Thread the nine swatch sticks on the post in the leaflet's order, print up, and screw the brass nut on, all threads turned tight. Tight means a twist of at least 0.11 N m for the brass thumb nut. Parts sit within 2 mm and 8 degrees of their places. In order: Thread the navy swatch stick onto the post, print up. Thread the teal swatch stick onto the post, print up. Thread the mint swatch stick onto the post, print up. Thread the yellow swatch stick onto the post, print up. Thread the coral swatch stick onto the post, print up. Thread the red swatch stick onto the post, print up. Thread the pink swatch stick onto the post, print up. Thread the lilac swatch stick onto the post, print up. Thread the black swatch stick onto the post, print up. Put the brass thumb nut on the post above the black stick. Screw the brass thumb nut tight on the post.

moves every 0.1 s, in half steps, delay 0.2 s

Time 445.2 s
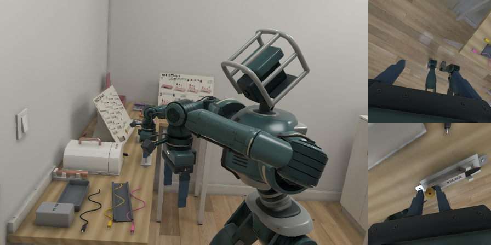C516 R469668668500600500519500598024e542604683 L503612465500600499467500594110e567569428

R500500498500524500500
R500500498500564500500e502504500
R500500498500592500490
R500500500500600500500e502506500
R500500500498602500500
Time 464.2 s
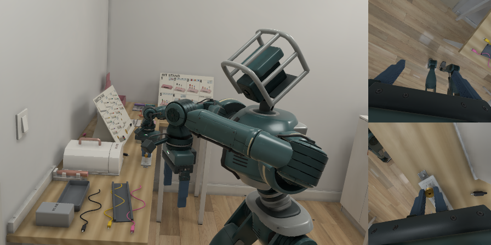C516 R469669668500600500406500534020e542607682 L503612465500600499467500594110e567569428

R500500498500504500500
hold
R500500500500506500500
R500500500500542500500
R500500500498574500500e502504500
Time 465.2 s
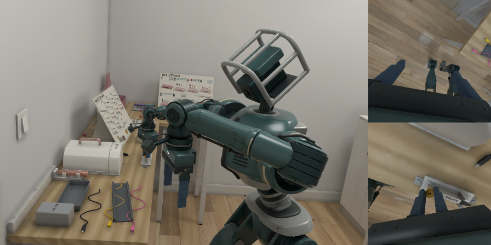C516 R469669668500600500439500579020e543607682 L503612465500600499467500594110e567569428

R500500500500500500510
R500500500500500500509
hold
hold
R500500500500492500500
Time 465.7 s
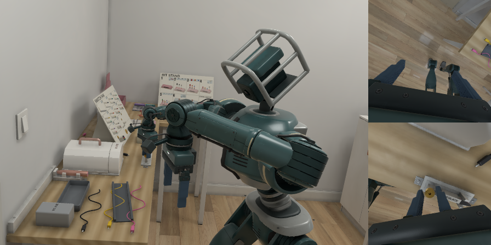C516 R469669668500600500439500579029e542607682 L503612465500600499467500594110e567569428

R500500500500456500500
R500500500500420500500e500500500
R500500500500402500500
R500500500500398500500e500500500
R500500500500398500500
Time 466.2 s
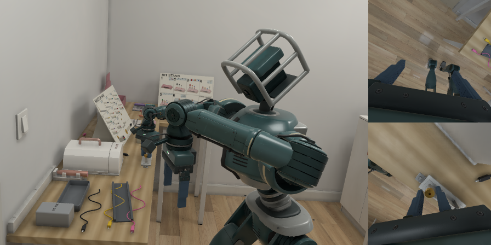C516 R469669668500600500412500548029e542607682 L503612465500600499467500594110e567569428

R500500500500400500500e500500500
R500500500500400500500
R500500500500398500500
R500500500502398500500e500500500
R500500500502398500500
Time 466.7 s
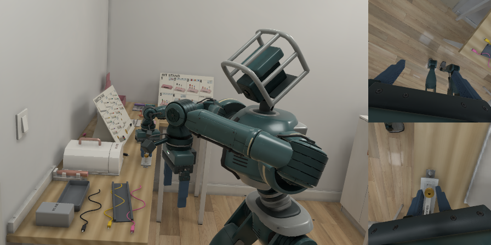C516 R469669668500600500407500464029e542606682 L503612465500600499467500594110e567569428

R500500500500398500500
R500500500500398500500e502502500
R500500500500398500500
R500500500500398500500
R500500500500400500500e500500500
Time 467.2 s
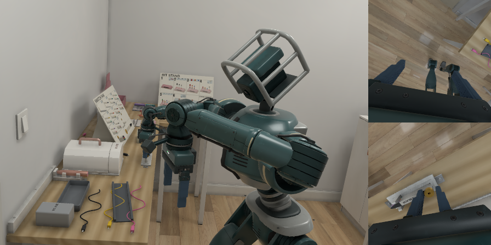C516 R469669668500600500488500401029e542606683 L503612465500600499467500594110e567569428

R500500500500400500500
R500500500500398500500
R500500500500398500500e500498500
R500500500500400500500
R500500500502400500500e500502500
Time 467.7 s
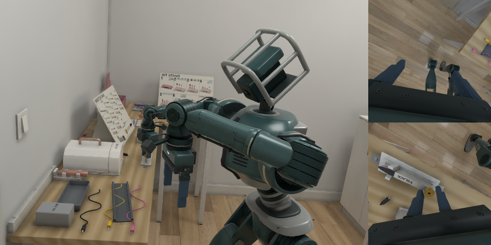C516 R469669668500600500568500427029e542605683 L503612465500600499467500594110e567569428

R500500500502398500500
R500500500500398500500
R500500500500398500500e502502500
R500500500500398500500
R500500500500398500500
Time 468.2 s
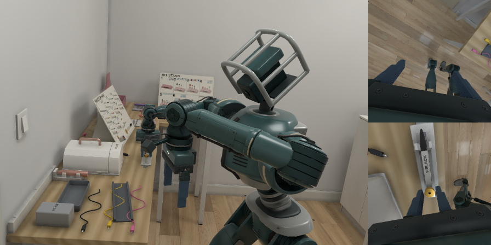C516 R469669668500600500597500524029e542604683 L503612465500600499467500594110e567569428

R500500500502398500500
R500500500502398500500e500500500
R500500500500406498500
R500500500500442498500
R500500500500480500500
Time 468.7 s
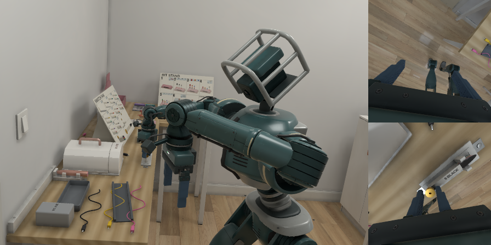C516 R469669668500600500536500593029e542604683 L503612465500600499467500594110e567569428

hold
hold
R500500500500500500484
hold
hold
hold
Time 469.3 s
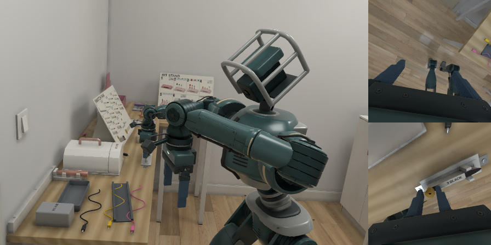C516 R469669668500600500519500598028e542604683 L503612465500600499467500594110e567569428

R500500500500508500500
R500500500500544500500e502504500
R500500500500582500490
R500500500500600500500e502506500
R500500498500604500500
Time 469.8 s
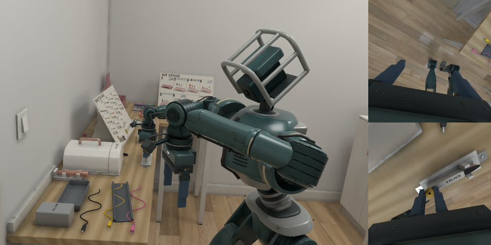C516 R469669668500600500533500594020e542604683 L503612465500600499467500594110e567569428

R500500498498602500500
R500500498498602500500e502504500
R500500498498604500500
R500500498500604500500
R500500498500604500500e500502500
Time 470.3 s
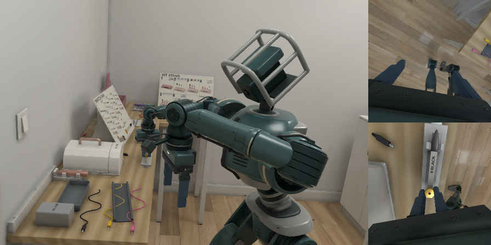C516 R469669668500600500596500526020e542605683 L503612465500600499467500594110e567569428

R500500498498602502500
R500500498498602502500
R500500498498602500500e502504500
R498500498498604500500
R500500498498604500500
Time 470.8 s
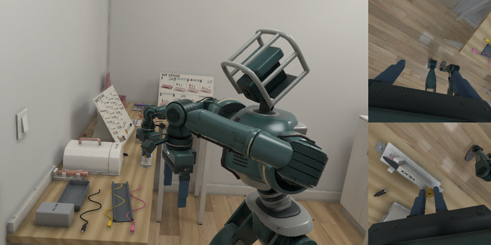C516 R469669668500600500581500442020e542605683 L503612465500600499467500594110e567569428

R500500498498602502500e504506500
R500500498498602502500
R498500498498604500500
R498500498498604500500e500502500
R500500498498604500500
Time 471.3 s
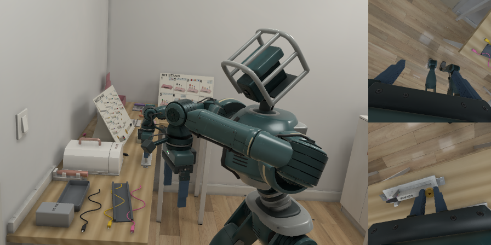C516 R469669668500600500487500401020e543605683 L503612465500600499467500594110e567569428

R500500498498602500500e504510500
R500500498500594500500
R498500498500588500500
R498500498498580500500
R500500500498574502500e504506500
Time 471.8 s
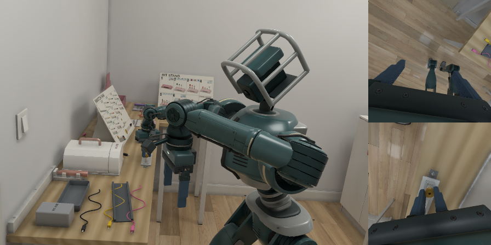C516 R469669668500600500412500453020e542606682 L503612465500600499467500594110e567569428

R500500500500566502500
R500500500500556500500
R500500500500534500500
hold
hold
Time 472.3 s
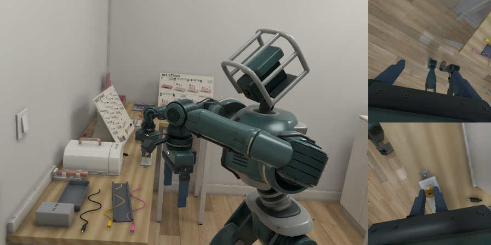C516 R469669668500600500401500515020e542606682 L503612465500600499467500594110e567569428

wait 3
R500500502
hold
hold
R500500502500532500500
R500500502500558500500e502504500
R500500500500542500500
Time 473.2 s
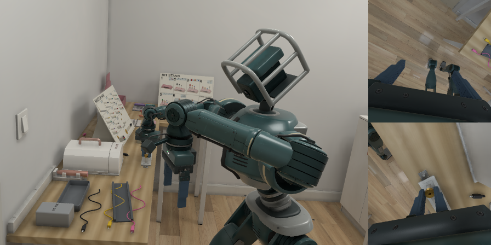C516 R469669668500600500403500523021e543606682 L503612465500600499467500594110e567569428

R500500500500516500500
hold
hold
R500500500500530500500
R500500500500556500500
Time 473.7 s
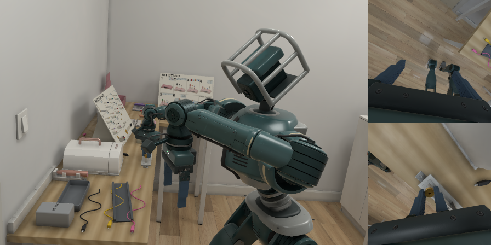C516 R469669669500600500412500547021e543607682 L503612465500600499467500594110e567569428

R500500498500542500500e502506500
hold
hold
hold
hold
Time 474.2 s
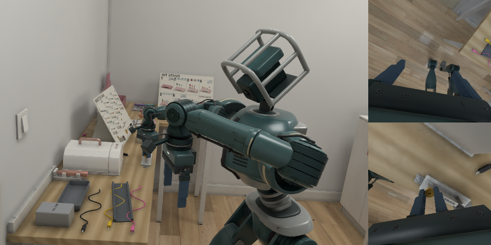C516 R469669669500600500428500569020e543607682 L503612465500600499467500594110e567569428

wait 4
R500500498500500500510
R500500498500500500509
hold
hold
R500500500500480500500
R500500500500446500500
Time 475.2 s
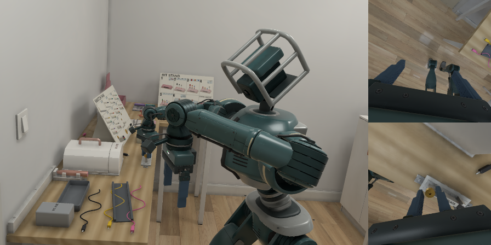C516 R469669668500600500427500569029e543607682 L503612465500600499467500594110e567569428

R500500500500422500500
R498500500500414500500e500500500
R498500500500412500500
R500500502500412500500
R502500500500432500500e502502500
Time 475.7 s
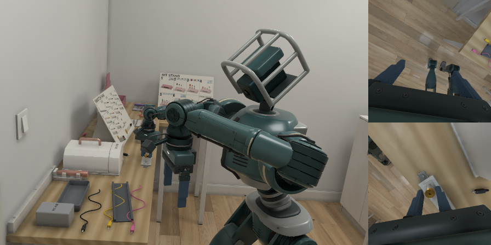C516 R469669668500600500405500532029e543606682 L503612465500600499467500594110e567569428

R500500500500468500500
hold
hold
R500500500500500500484
hold
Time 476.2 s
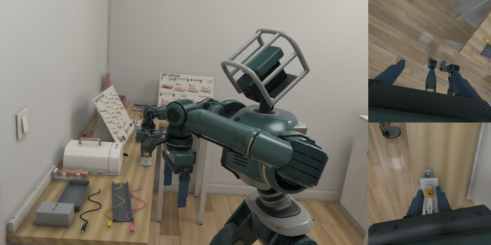C516 R469669668500600500403500476029e543607682 L503612465500600499467500594110e567569428

hold
hold
R500500500500506500500
R500500500500532500500
R500500500500554500500
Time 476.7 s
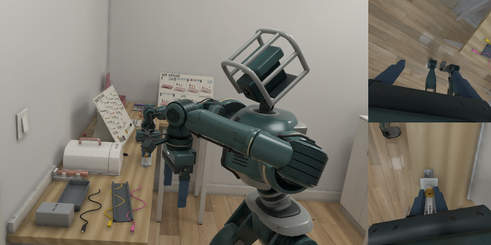C516 R469669668500600500403500476021e543607682 L503612465500600499467500594110e567569428

R500500500500540500500
R500500498500514500490
hold
hold
R500500500
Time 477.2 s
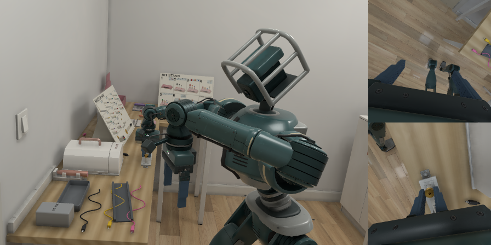C516 R469669668500600500400500504020e542606682 L503612465500600499467500594110e567569428

hold
hold
R500500500500532500500e502506500
R500500500500558500500
R500500500500544500500
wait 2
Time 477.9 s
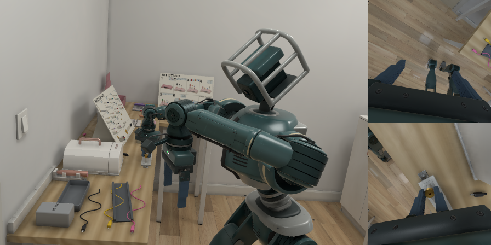C516 R469669668500600500404500528021e542607682 L503612465500600499467500594110e567569428

hold
R500500500500502500519
hold
hold
hold
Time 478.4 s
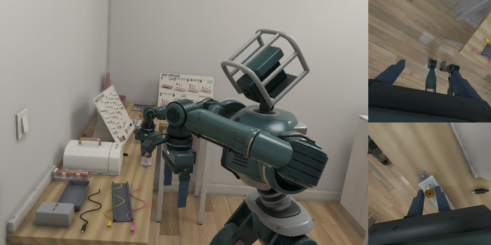C516 R469669668500600500405500532031e542606682 L503612465500600499467500594110e567569428

R500490500
R500472500
R500452500
R502436500e502504500
R502428500e496506498
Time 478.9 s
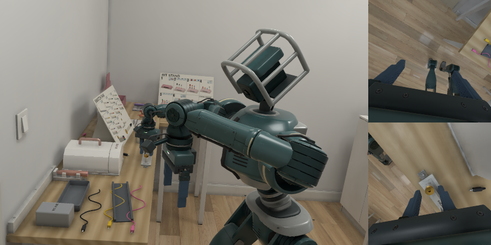C516 R469666668500600500405500532040e543606682 L503612465500600499467500594110e567569428

R500426500
R500438500
R500454500
R500472500
R500488500
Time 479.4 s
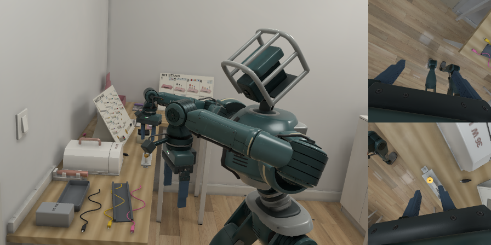C516 R469646668500600500405500532040e542606682 L503612465500600499467500594110e567569428

hold
hold
hold
hold
hold
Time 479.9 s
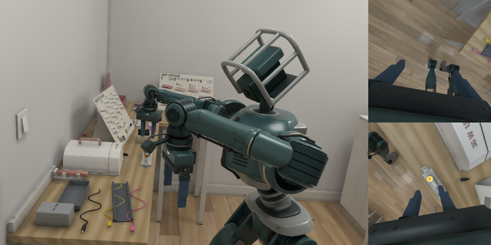C516 R469644668500600500405500532040e541606682 L503612465500600499467500594110e567569428

hold
hold
hold
hold
hold
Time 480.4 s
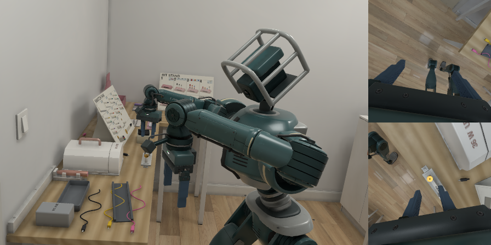C516 R469644668500600500405500532040e541606682 L503612465500600499467500594110e567569428

done
